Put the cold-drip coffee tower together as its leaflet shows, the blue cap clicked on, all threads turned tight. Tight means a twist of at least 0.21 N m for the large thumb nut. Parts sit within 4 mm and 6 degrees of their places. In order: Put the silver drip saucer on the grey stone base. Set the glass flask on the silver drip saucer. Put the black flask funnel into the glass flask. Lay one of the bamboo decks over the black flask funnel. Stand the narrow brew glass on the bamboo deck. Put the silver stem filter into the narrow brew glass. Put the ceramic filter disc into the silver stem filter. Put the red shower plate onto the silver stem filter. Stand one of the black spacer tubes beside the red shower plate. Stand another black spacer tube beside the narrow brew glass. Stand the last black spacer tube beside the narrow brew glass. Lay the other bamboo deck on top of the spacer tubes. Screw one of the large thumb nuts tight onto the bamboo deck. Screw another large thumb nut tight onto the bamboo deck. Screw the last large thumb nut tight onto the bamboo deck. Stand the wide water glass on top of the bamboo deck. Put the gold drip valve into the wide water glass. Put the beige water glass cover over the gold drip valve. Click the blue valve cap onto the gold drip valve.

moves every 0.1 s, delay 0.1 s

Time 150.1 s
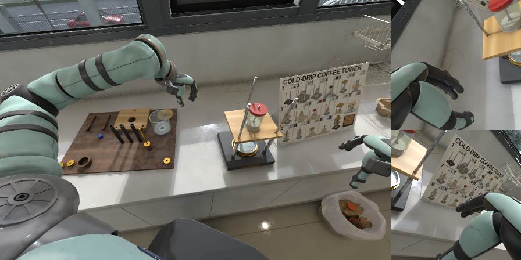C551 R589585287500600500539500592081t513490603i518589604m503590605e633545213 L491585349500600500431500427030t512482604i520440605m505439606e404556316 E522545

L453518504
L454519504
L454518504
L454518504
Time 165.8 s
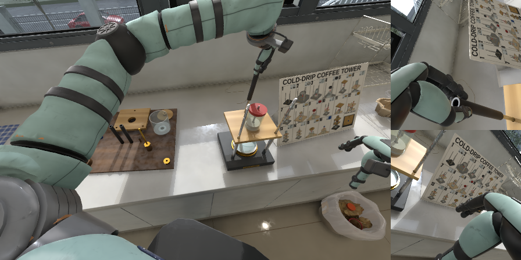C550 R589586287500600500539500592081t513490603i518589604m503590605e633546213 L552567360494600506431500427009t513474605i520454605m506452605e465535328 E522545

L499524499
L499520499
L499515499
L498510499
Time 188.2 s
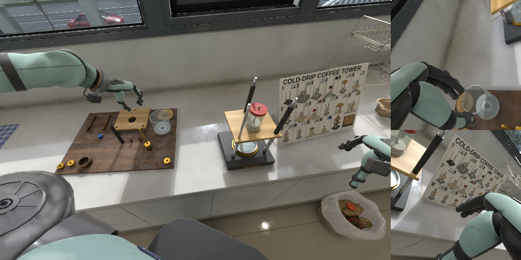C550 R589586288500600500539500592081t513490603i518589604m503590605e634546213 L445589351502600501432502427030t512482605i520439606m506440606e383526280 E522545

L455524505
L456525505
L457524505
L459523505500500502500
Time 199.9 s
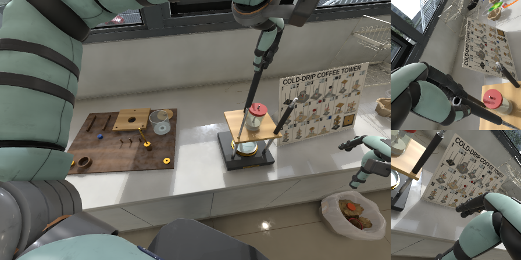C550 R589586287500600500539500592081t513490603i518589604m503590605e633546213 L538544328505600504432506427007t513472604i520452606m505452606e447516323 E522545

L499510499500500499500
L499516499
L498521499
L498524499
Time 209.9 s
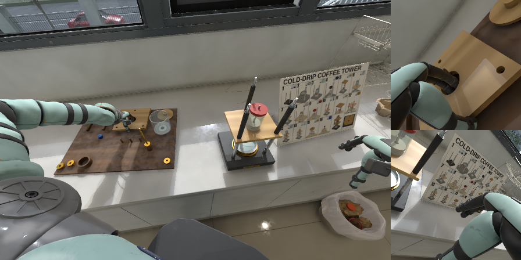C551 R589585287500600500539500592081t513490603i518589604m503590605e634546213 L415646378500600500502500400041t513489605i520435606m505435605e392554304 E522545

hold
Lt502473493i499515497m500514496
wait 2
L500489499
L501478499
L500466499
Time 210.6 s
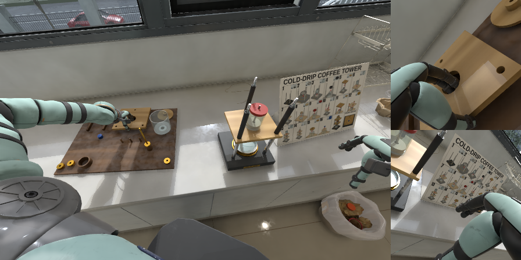C551 R589585287500600500539500592081t513490603i518589604m503590605e634546213 L415643378500600500502500400039t513487604i521436605m506436605e392553303 E522545

L501455498
L504449497
L508448497
L516451495500499500500
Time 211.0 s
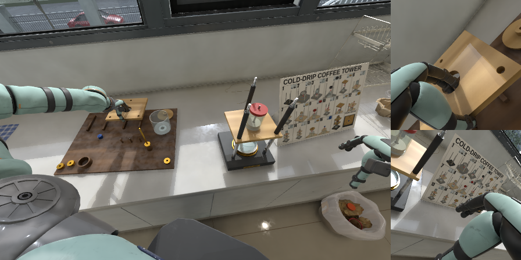C551 R589585287500600500539500592081t513490603i518589604m503590605e634546213 L416624378500600500503500400039t512487604i521436605m506436605e389542299 E522545

L525455492
L533461490t503473493
L540467488
L543471486500499499500
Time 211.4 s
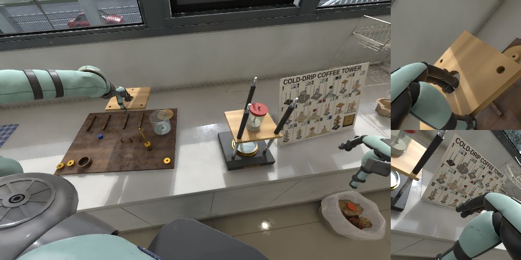C551 R589585287500600500539500592081t513490603i518589604m503590605e634546213 L428607374500600499504499400039t512487604i521436605m506436605e388535295 E522545

L544474486
L545474486500499500500
L545475485e512500517
L544475485500499500500e515498519
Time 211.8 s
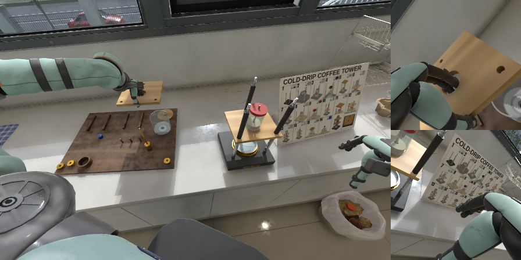C551 R589585287500600500539500592081t513490603i518589604m503590605e634546213 L444597369500600499505499400039t513487604i521436605m506436605e390535298 E522545

L544474486e518497521
L544475486t504473493m498514496e521499523
L544475485500499500500
L544475485
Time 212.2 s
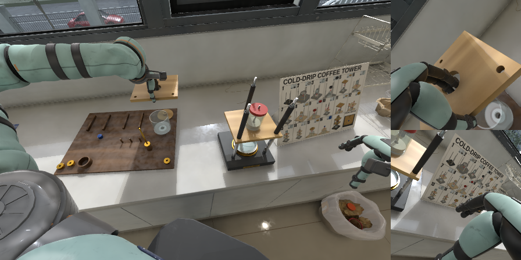C551 R589585287500600500539500592081t513490603i518589604m503590605e634546213 L464587363500600499506499400039t513487604i521436605m506436605e398534307 E522545

L544475486
L544476485
L544477485501499500500
L545479485t501473493m500512496
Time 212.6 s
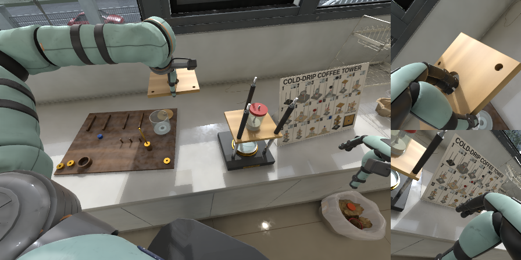C551 R589585287500600500539500592081t513490603i518589604m503590605e633546213 L485576355500600499508499400039t515488605i521436605m504436605e411531317 E522545

L545481485500499500500
L546483484
L546485484
L546487484501499499500
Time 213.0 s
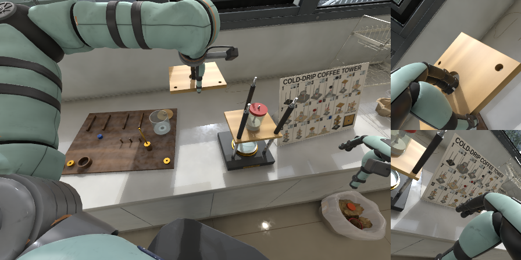C551 R589586287500600500539500592081t513490603i518589604m503590605e633546213 L506569349500600499509499400039t515488604i521436605m505436605e430525324 E522545

L547489484t500473493
L547492484
L547494484500499500500
L548496484
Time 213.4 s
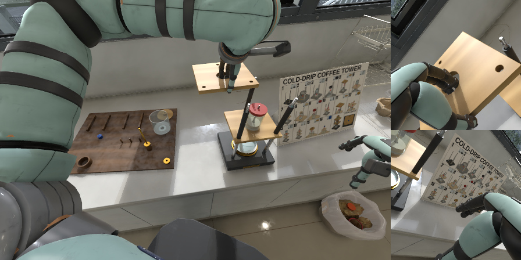C551 R589586287500600500539500592081t513490603i518589604m503590605e633545213 L527565342500600499511499401039t513488604i521436605m505436605e452519324 E522545

L547498484501499499500e549502492
L544499484
L540499486
L529498490501500499500
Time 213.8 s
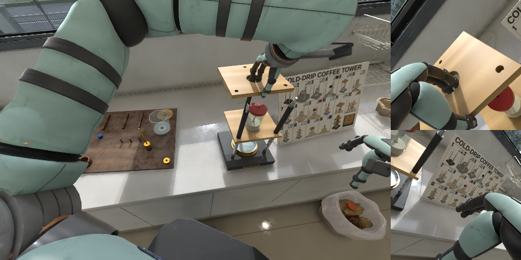C551 R588585287500600500539500592081t513490603i518589604m503590605e633545213 L548565335499600499512499401039t513487604i521436605m505436605e473517319 E522545

L517498494
L507498497
hold
hold
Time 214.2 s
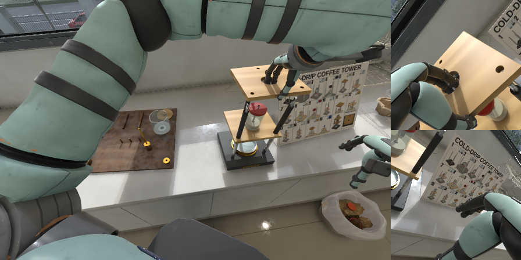C551 R588585287500600500539500592081t513490603i518589604m503590605e633545213 L555565332500600499512499401039t513487604i521436605m505436605e483518316 E522545

hold
hold
hold
L497498499
hold
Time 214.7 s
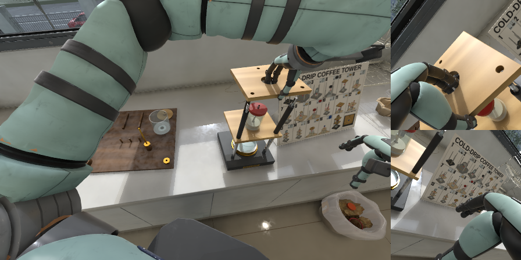C551 R588585287500600500539500592081t513490603i518589604m503590605e633545213 L555565332500600499512499401039t513487604i521436605m505436605e483518316 E522545

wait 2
L498498499
hold
L498500498501500500500
L498504497502500500500
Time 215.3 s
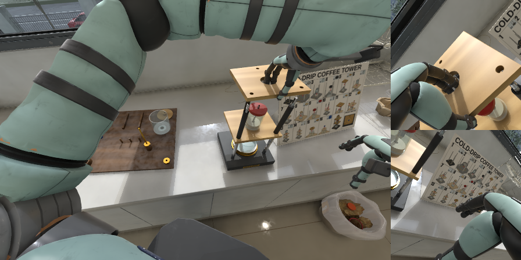C551 R588585287500600500539500592081t513490603i518589604m503590605e633545213 L555565332500600499512499401039t513487604i521436605m505436605e482518316 E522545

L498506497502500501500
L498505497502500501500
L498503497502500500500
hold
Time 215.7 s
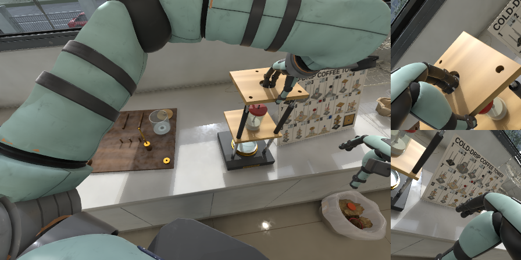C551 R588585287500600500539500592081t513490603i518589604m503590605e633545213 L554568331499600502512502401039t513487604i521436605m505436605e483518316 E522545

hold
hold
L498501500
L498504500
L498504499
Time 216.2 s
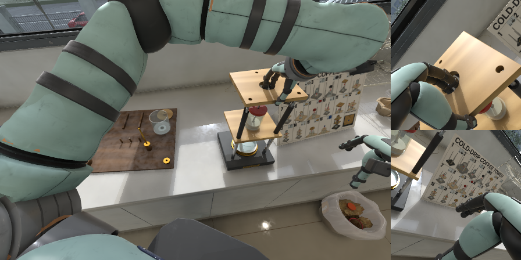C551 R588585287500600500539500592081t513490603i518589604m503590605e633545213 L554569331499600502512502401039t513487604i521436605m505436605e483519316 E522545

L498503499
hold
hold
L499498499
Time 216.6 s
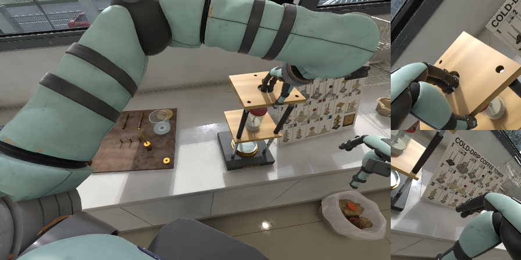C551 R588585287500600500539500592081t513490603i518589604m503590605e633545213 L554571331499600502512502401039t513487604i521436605m505436605e483520316 E522545

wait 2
L498501499
L498504499
L498504499
L498504499e501508503
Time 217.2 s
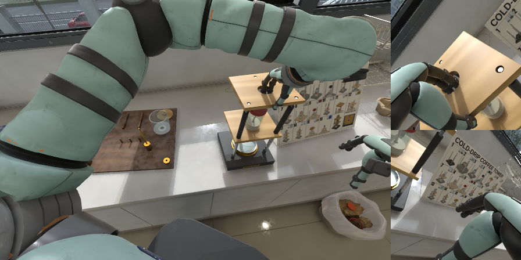C551 R588585287500600500539500592081t513490603i518589604m503590605e633545213 L554573331500600502512502401039t513487604i521436605m505436605e483520317 E522545

L499505499
L499505499
L499505499
L499503499
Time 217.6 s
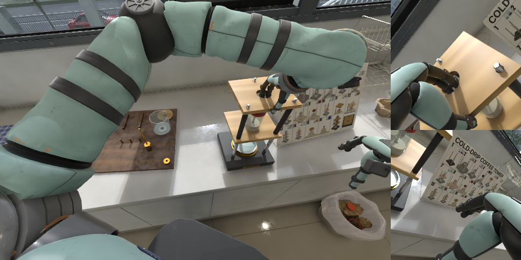C550 R588586287500600500539500592081t513490603i518589604m503590605e633546213 L554576332499600502512502401039t513487604i521436605m505436605e483523318 E522545

L498501499
L498499499
hold
hold
Lt501486498i499508499m500507499
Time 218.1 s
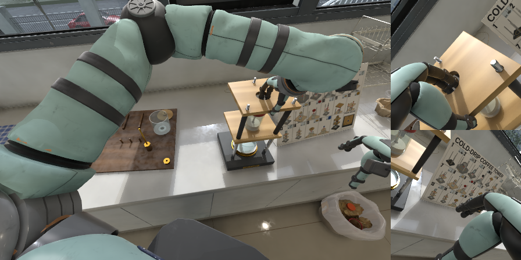C550 R589586287500600500539500592081t513490603i518589604m503590605e633546213 L554578332499600502512502401040t513488604i521436606m505435606e484524318 E522545

Lt500499500i500501500m500501500
Lt500501500i500499500m500499500
Lt500501500i500498500m500498500
Lt500501500i500498500m500498500
Lt500502500i500497500m500497500
Lt500508500i500492500m500492500
Lt500506500m500493500
Lt500504500i499495500
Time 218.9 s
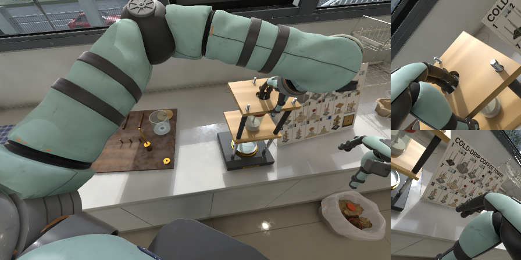C550 R588586287500600500539500592081t513490603i518589604m503590605e633546213 L554578332499600503512503401052t513494605i521429606m505429606e484524318 E522545

Lt500500499
Lt500499500
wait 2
L498490499t500495500i500504500m500505500
L496482499499501499500i500508500
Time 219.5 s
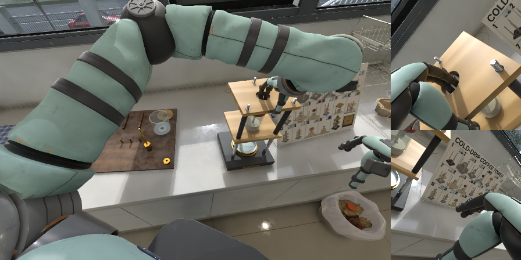C550 R588586287500600500539500592081t513490603i518589604m503590605e633546213 L554578332499600503512503401057t513495604i520426606m505426605e484524318 E522545

L487481499499506499500t500495500i500503500m500505500
L476483498500511500500t500495500i500503500m500505500
L468486498500515500500t500497500m500502500
L464488498500517500500t501489499i500506499m500505499
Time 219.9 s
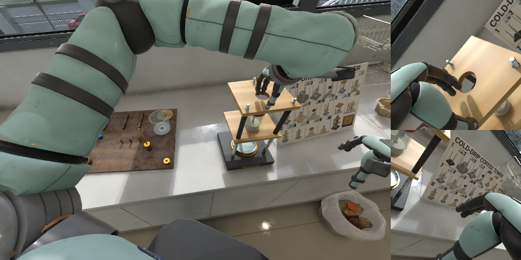C550 R588586287499600500539500592081t513490603i518589604m503590605e633546213 L548570331501600502500502400045t513489604i520431606m505433606e476520320 E522545

L463491498500517500500t500499500i500501500m500501500e454512514
L464495498499518501500t500490499i500505499m500506499e454517512
L464499498499518501500t499503500i500499500m500499500
L464503498499518500500
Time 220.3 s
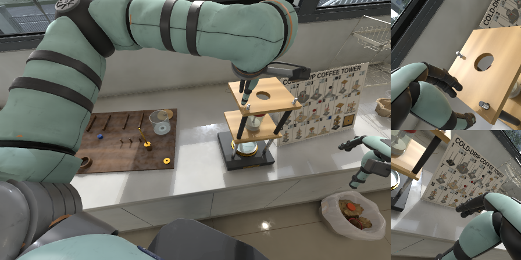C551 R589586287499600500539500592081t513490603i518589604m503590605e633545213 L532567331501600502473502404034t513482604i520436605m505437605e455524326 E522545

L464508498499518500500
L464513498500518501500
L464519498500518501500
L464526498499518501500
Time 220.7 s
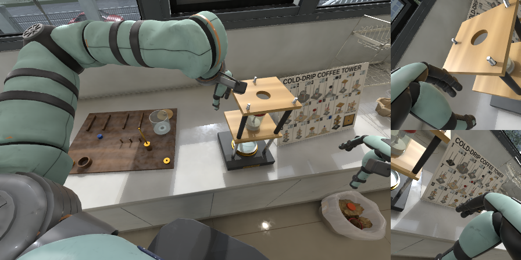C551 R589585287499600500539500592081t513490603i518589604m503590605e633545213 L517572330501600502448502415040t512486604i520434605m505434605e434533327 E522545

L465533498499517500500
L467538497499517500500
L468540496499516500500
L469541497500516500500
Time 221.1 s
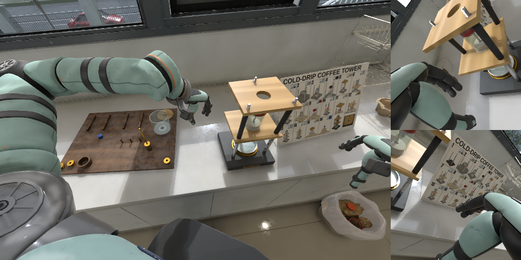C551 R589585287499600500539500592081t513490603i518589604m503590605e633545213 L502587330501600500427501432040t512486604i520434605m505434605e412545321 E522545

L469542497500516501500
L469542497500516501500
L470541497500516500500
L470541497500516500500
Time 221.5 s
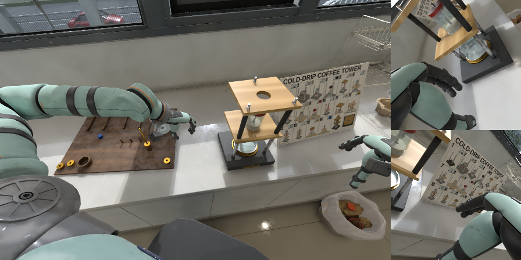C551 R589585287500600500539500592081t513490603i518589604m503590605e634546213 L489607329501600500412501452040t512486604i520434605m505434605e397551309 E522545

L469541497500516500500
L470541497500515500500
L472538497500515500500
L474535498500514501500
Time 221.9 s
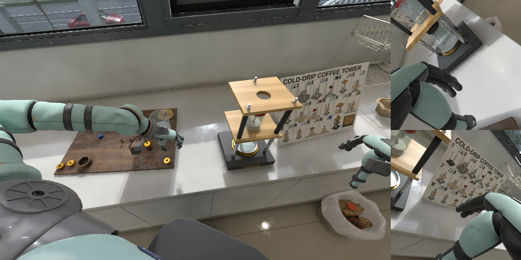C551 R589585287500600500539500592081t513490603i518589604m503590605e634546213 L475625328501600500404501474040t512486604i520434605m505434605e389552301 E522545

L480526498500510501500
L487516498500507500500
L493507498
hold
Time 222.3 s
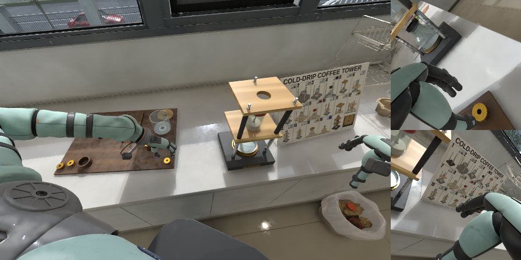C551 R589585287500600500539500592081t513490603i518589604m503590605e634546213 L467636328501600499401501487040t512486604i520434605m505434605e388555299 E522545

hold
hold
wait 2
L501499499
L502499499
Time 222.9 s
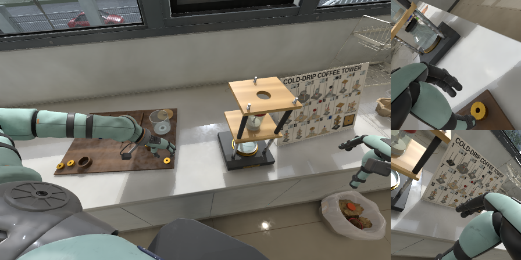C551 R589585287500600500539500592081t513490603i518589604m503590605e634546213 L467636328501600499401501487040t512486604i520434605m505434605e388555299 E522545

hold
hold
hold
L499504499
L499511499501500501500
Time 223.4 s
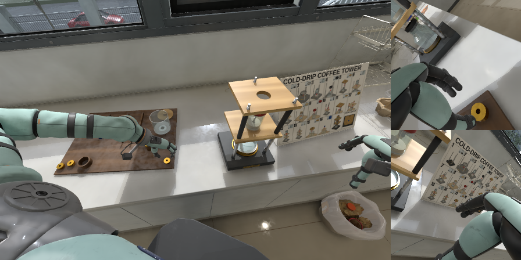C551 R589585287500600500539500592081t513490603i518589604m503590605e634546213 L468636328501600499401500487040t512486604i520434605m505434605e388555299 E522545

L500514499
L500515500
L499514499
L499512499501501500500
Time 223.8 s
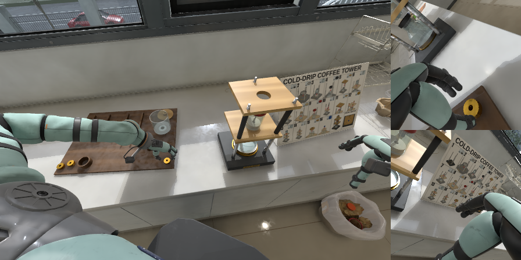C551 R589585287500600500539500592081t513490603i518589604m503590605e634546213 L468643328500600500401500487040t512486604i520434605m505434605e389560300 E522545

L500510499
L500507499
L500503499
hold
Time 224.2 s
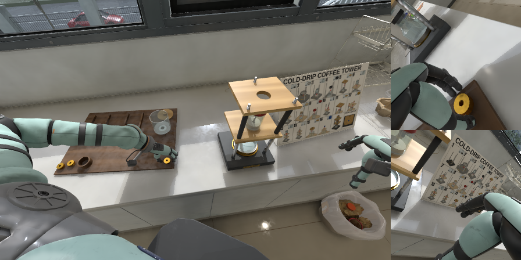C551 R589585287500600500539500592081t513490603i518589604m503590605e634546213 L467648328500600501401500488040t512486604i520434605m505434605e390563301 E522545

L500499499
hold
Lt500498500i500503500m500502500
Lt500495500i500505500m500505500
hold
Lt500496500i500505500m500505500
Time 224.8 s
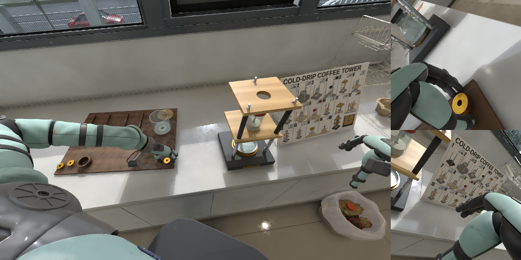C551 R589585287500600500539500592081t513490603i518589604m503590605e634546213 L467648328500600501401500488036t512485604i520436605m505436605e390564301 E522545

Lt500497500i500505500m500505500
Lt500497500i500505500
Lt500497500i500505500m500505500
Lt500497500i500505500m500505500
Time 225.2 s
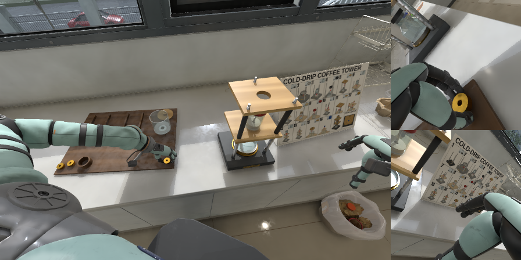C551 R589585287500600500539500592081t513490603i518589604m503590605e634546213 L467648328500600501401500488026t512481604i520442605m505442605e390564301 E522545

Lt500501500i501500500
Lt501496499i500501499m500501499
Lt501490498i499503499m500502499
Lt501486497i499506499m500504498
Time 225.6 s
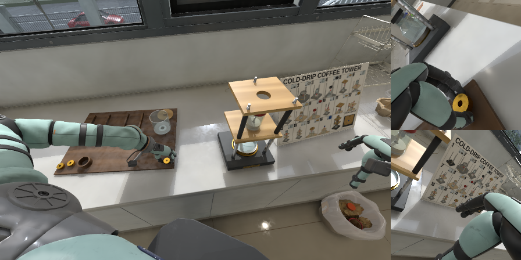C551 R589585287500600500539500592081t513490603i518589604m503590605e634546213 L467648328500600501401500488024t512481604i520444605m505445605e390564301 E522545

Li499506499
Lt501488497i499507498m500506498
Lt501487497i499508498m500507498
hold
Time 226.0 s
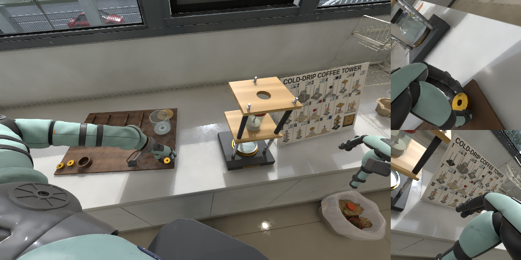C551 R589585287500600500539500592081t513490603i518589604m503590605e634546213 L467648328500600501401500488022t513479604i520445605m505444605e390564301 E522545

hold
L500489500500499500500t501486497
L502478502500498500500t501485496
L507468507500497500500m500507497
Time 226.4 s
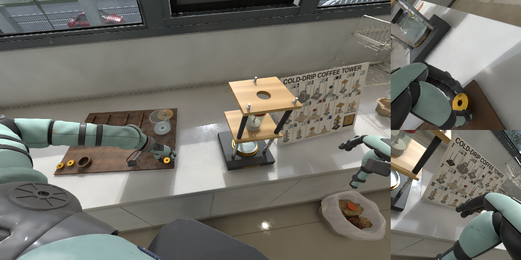C551 R589585287500600500539500592081t513490603i518589604m503590605e634546213 L467647328500600501401500488021t512479604i520445605m505445605e389562300 E522545

L512460514500495500500
L515455518500493500500
L516453519500493500500
L516453519500493500500
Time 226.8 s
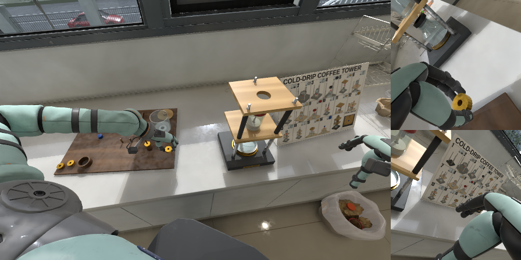C551 R589585287500600500539500592081t513490603i518589604m503590605e634546213 L472630334500600501402500480021t512479604i520445605m505445605e390555302 E522545

L516453519500492500500
L516452519500492499500
L517452520500492499500
L520454519500492500500
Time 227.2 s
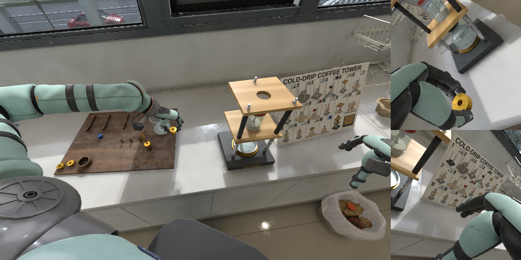C551 R589585287500600500539500592081t513490603i518589604m503590605e634546213 L479610343500600500405500469021t512479604i520445605m505445605e393549305 E522545

L523455518500491500500
L527458517500489500500
L532461516500488500500
L537464514500487500500
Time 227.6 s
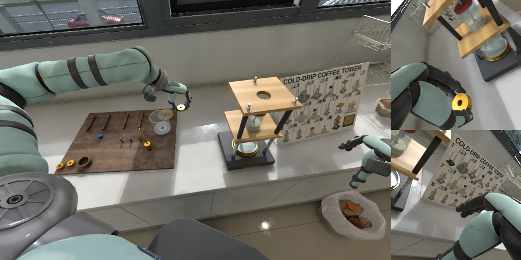C551 R589585287500600500539500592081t513490603i518589604m503590605e634546213 L490591351500600500411500455021t512479604i520445605m505445605e401546313 E522545

L540467512501486500500
L543472510501485500500
L546476508501484499500
L549480506501484499500
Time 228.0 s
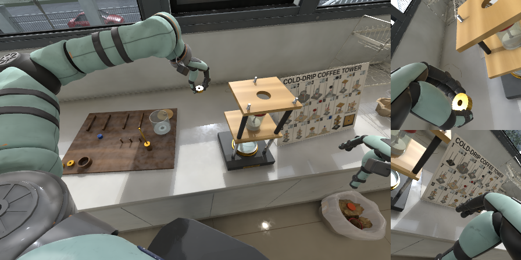C551 R589585287500600500539500592081t513490603i518589604m503590605e633545213 L507577357499600499422499437021t512479604i520445605m505445605e418542323 E522545

L550484505501484500500
L550486504501484500500
L550486504501484499500
L548487503501484499500
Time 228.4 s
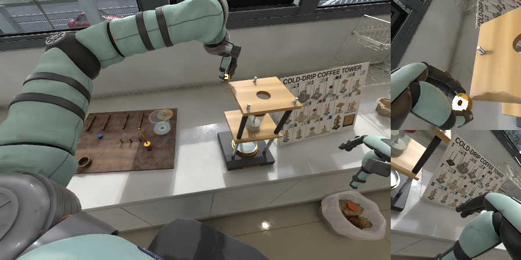C551 R589585287500600500539500592081t513490603i518589604m503590605e633545213 L529569359500600499440499420021t512479604i520445605m505445605e442536329 E522545

L544489503501486500500
L533492502501489500500
L520495501501493499500
L508497500501497499500
